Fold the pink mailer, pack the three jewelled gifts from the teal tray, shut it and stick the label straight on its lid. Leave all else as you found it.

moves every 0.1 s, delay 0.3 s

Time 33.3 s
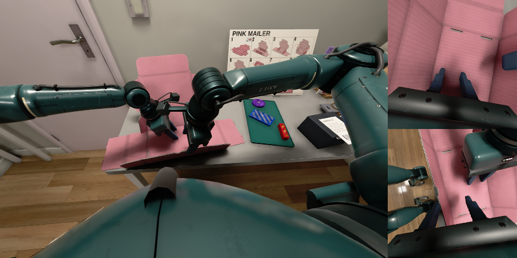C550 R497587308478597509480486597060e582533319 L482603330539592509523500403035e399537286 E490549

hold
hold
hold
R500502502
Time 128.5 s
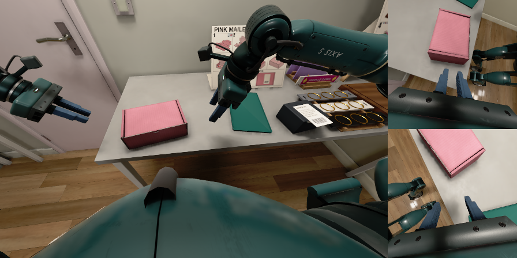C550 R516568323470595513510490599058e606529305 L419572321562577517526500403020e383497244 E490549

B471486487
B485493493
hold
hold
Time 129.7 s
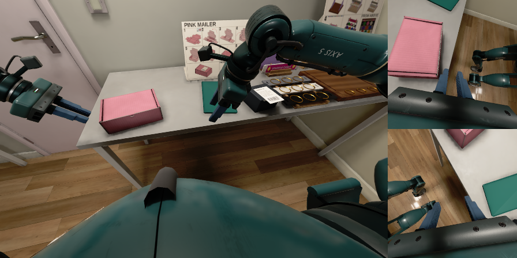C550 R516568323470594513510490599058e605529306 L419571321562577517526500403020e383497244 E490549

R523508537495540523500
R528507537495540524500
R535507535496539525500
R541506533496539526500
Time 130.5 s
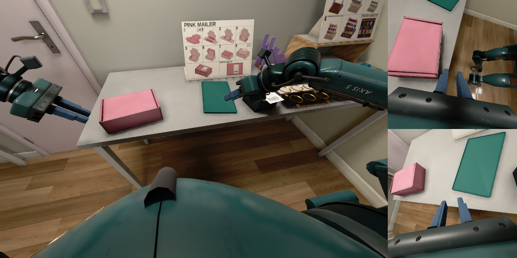C550 R536574350448571547584533542026e625540283 L419571321562577517526500403020e383497244 E490549

R566500504499531531500e512491445
R567498495500529532500e508491444
R566496486500525532500e503493443
R562495478500521531500e498490445
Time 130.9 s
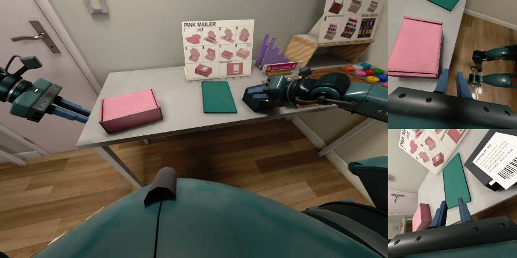C550 R561576357453552571573568499026e633538263 L419571321562577517526500403020e383497244 E490549

R558498472501518531500e494480453
R549501473503514529500
R525513492507508520500
R504526514509503511500
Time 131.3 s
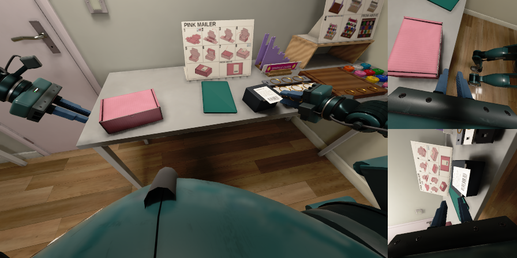C550 R588574351461532586532593480026e635534239 L419571321562577517526500403020e383497244 E490549

R492528524509500505500
R493523519507500502500
R495511510
R498504504
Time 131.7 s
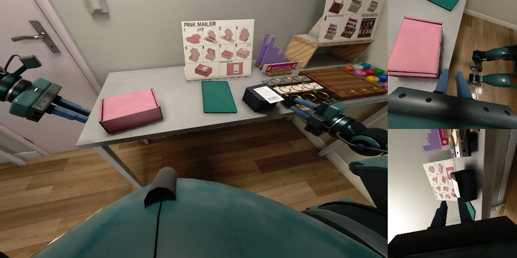C550 R597581349464514592505599487026e634533235 L419571321562577517526500403020e383497244 E490549

R499500500500500500500
R500500500
hold
R500500500
hold
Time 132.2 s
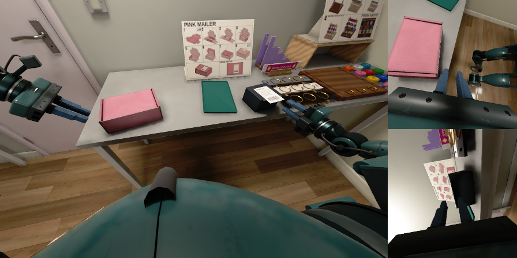C550 R595585353464509593504600492026e635537245 L419571321562577517526500403020e383497244 E490549

hold
R499500500
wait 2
R499500500
hold
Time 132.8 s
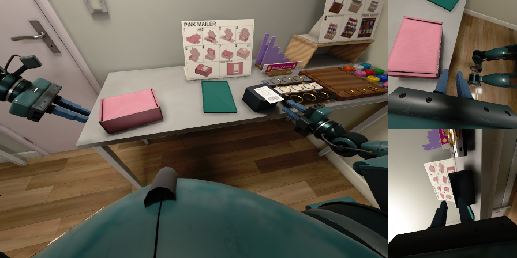C550 R595585353464509593504600492026e635537245 L419571321562577517526500403020e383497244 E490549

hold
R497501507
R493502515
R488504523
R487504525
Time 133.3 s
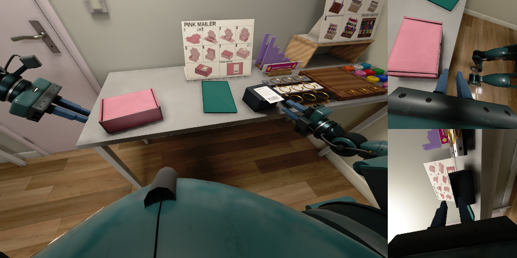C550 R595585353464509593503600492026e635537245 L419571321562577517526500403020e383497244 E490549

R489503520
R494501513500501500500
hold
hold
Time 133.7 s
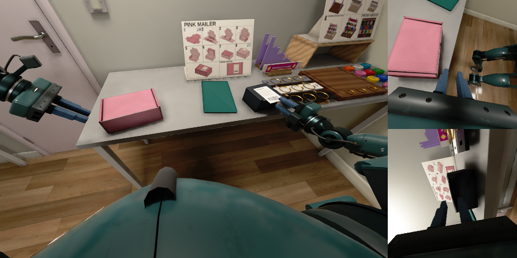C550 R591587361463509593504600491026e635539254 L419571321562577517526500403020e383497244 E490549

hold
hold
hold
R500500500500500500474 L500500500500500500495
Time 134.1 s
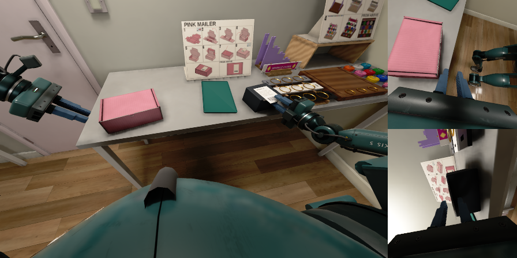C550 R589587364464509593503600492026e634540257 L419571321562577517526500403020e383497244 E490549

hold
hold
hold
hold
R500502500500500500500
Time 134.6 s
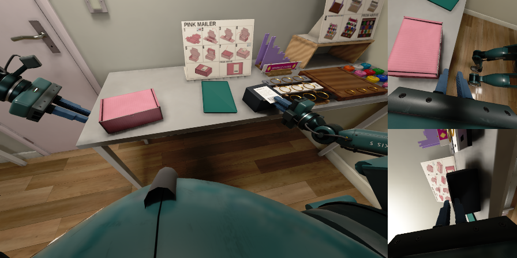C550 R589587364464509593503600491007e634540257 L419571321562577517526500403020e383497244 E490549

hold
hold
R500500500
R501496499501500500500
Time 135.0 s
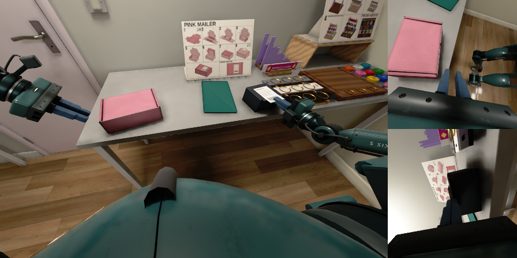C550 R589587364464508593503600493000e634540257 L419571321562577517526500403015e383497244 E490549

R501488497
R502478495
R494472494
R481472494499499499500
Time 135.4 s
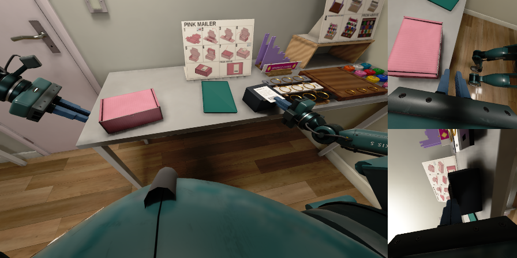C550 R589586364464507593503600493000e634540257 L419571321562577517526500403015e383497244 E490549

R462479494498497499500
R445490494499496500500
R434498496499496500500
R432501497499496500500
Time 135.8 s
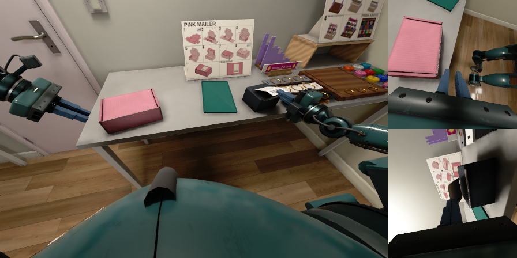C550 R584575362464508593503600493000e635538251 L419571321562577517526500403015e383497244 E490549

R432501496499496500500
R433500496500496500500e485508551
R433500496500496499500e478507555
R433500497500496499500e471506558
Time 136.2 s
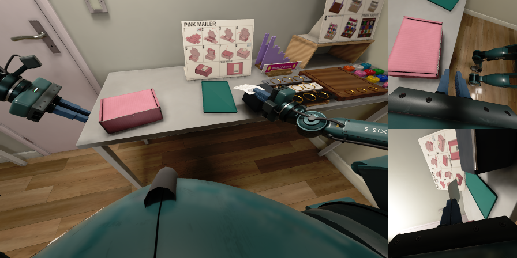C550 R558573360458510590504600491000e633540262 L419571321562577517526500403015e383497244 E490549

R434501496499497500500e464507558
R435500496
R436501495
R437501495e446511548
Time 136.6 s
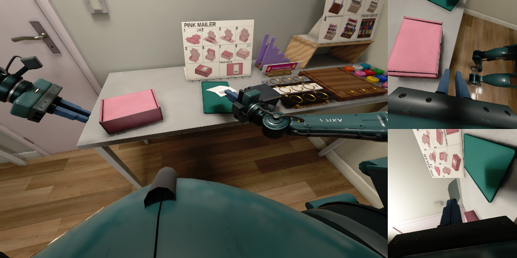C550 R530574358453510588505599491000e624544284 L419572321562577517526500403015e383497244 E490549

R437501494500501500500e441509544
R438501494500502500500
R438502493500502500500 L499501507500499501500
R439502493500502500500e433514521 L498501520499498503500
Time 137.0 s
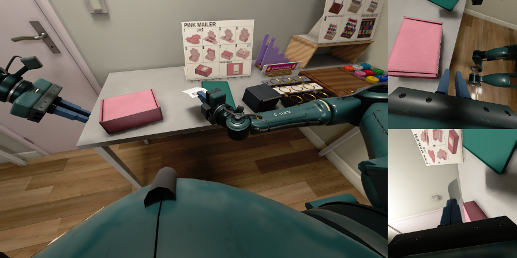C550 R503575356453510588505599491000e604548306 L419572321562577517526500403015e383497244 E490549

R439503494500503500500e432510515 L497504535498497505500e512502532
R439502494500503500500e432509509 L496505549497495507500e513511540
R439502493499503500500e434509502 L494506557497494509500e514520544
R439502493e435509496 L494506560498494510500e518523546
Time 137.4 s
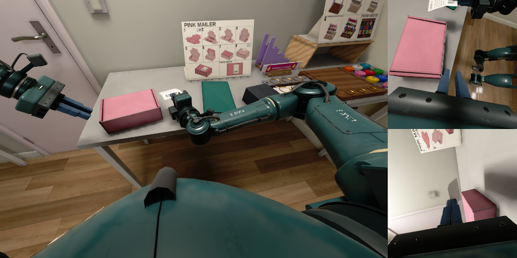C550 R478575353456510589505599491000e577553319 L418572326560578517528500404015e384497247 E490549

R445502494500502500500e442507492 L495505554498494508500e520523543
R455501495500502500500e453505490 L497504544498495507500e515526534
R471500496e470502492 L497503528499496505500e506523520
R487500498 L498502513e501513508
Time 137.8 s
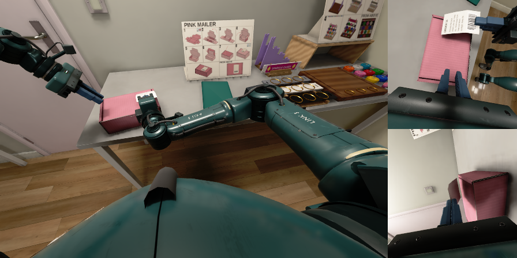C550 R453576351460511591505599490000e549557320 L416574349548586518535500406015e390503265 E490549

hold
hold
hold
hold
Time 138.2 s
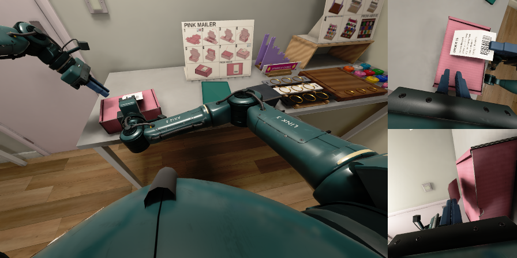C550 R443577350461511592504599490000e536558317 L415576359543588518539500408015e394512276 E490549

hold
L499499500
hold
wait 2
R498503502 L512500506502493497500
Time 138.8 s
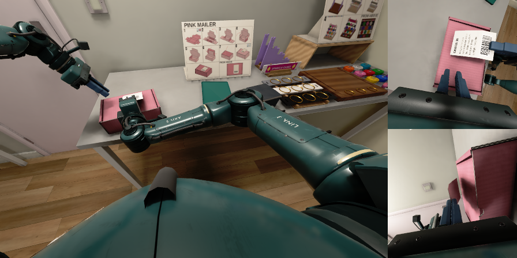C550 R443577350461511591504599490000e536558317 L415575359543588518539500408015e394512275 E490549

R496506505 L525501512504485495500
R495509505 L539501518506477492500
R496511504499500500500 L545502522507473490500e501495498
R498514501497500499500 L538510518506477491500e499504501
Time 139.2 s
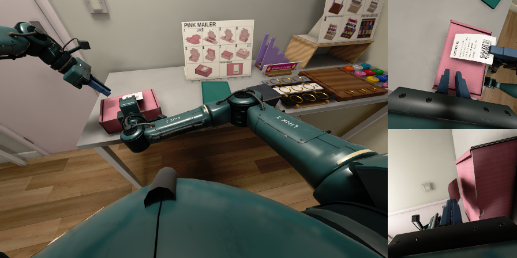C550 R442577350461511591504599490000e536558317 L418575361544587523545501411015e394512275 E490549

R499514499496500498500 L525519512504485494500e498512504
R500511498496500498500 L512523506502493497500e499513505
R501508498497500499500 L504522502501497499500e499511504
L501515500e499508503
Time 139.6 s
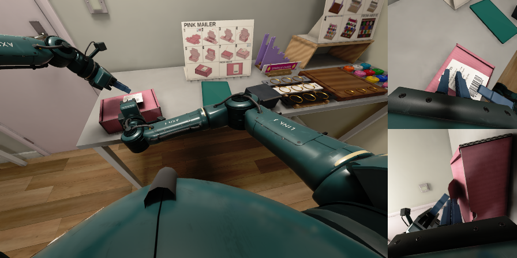C550 R441582351461513591505599488000e534560316 L434578368543579544571500430015e395510275 E490549

R500501500499500500500 L500510499
hold
hold
hold
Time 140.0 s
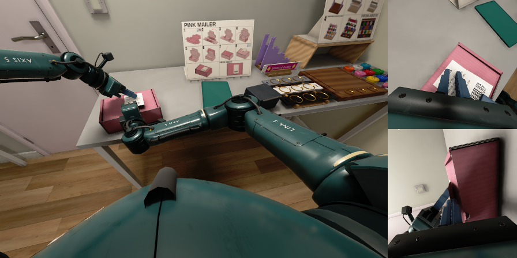C550 R441585351461517591507599484000e534561315 L436584370542577547575500434015e394514276 E490549

R500499500500500500510
hold
R500499500
hold
hold
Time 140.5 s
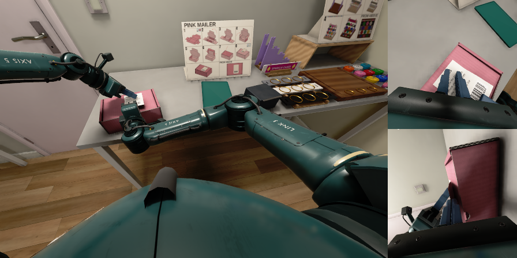C550 R441584351461517591507598484004e534561315 L436584370542577548575501434015e394514276 E490549

hold
hold
hold
hold
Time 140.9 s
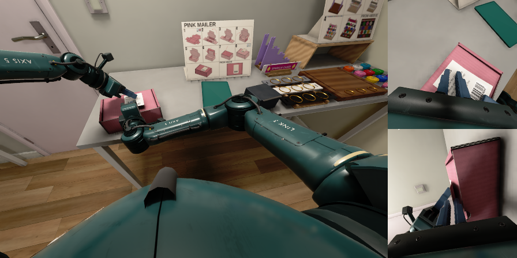C550 R441584351461517591507598484010e534561316 L436584370542577548575501434015e394514276 E490549

hold
R500501502
hold
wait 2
R503500493
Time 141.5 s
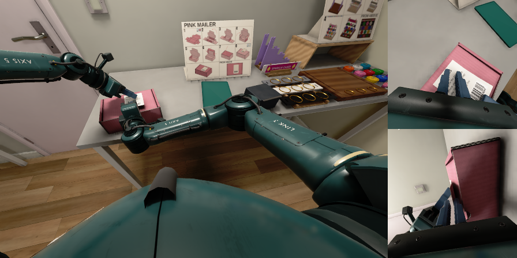C550 R441584351461517591507598484010e534561316 L436584370542577548575501434015e394514276 E490549

R507500485
R513499478
R520496477499499499500e515498505 L500506499
R530492483498496499500e531491510 L501497496
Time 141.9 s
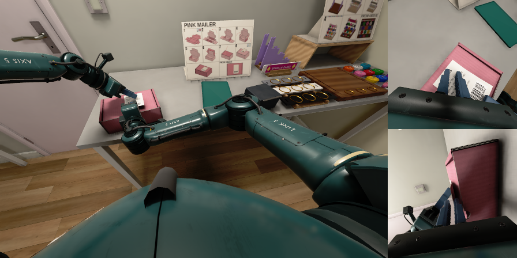C550 R442584349461517591507599484010e535561316 L436584370542577548575501434015e394514276 E490549

R539489493497494499500e545487512 L504489490
R544486499497493499500e553485510 L511485475
R543485499497493498500e554484506 L515491463
R536488499498495498500e546485503 L512503470
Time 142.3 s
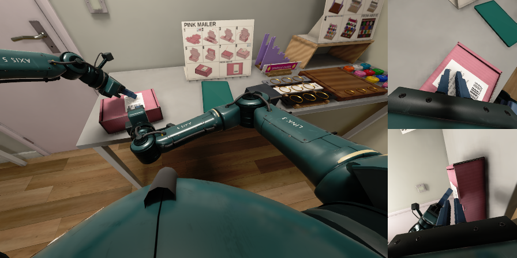C550 R452582341458519589508598483010e542561317 L436584368542578547575500433015e394514276 E490549

R527491499498496499500 L506514485
R515497500 L501516496
R505498500 L500510499
L500504500
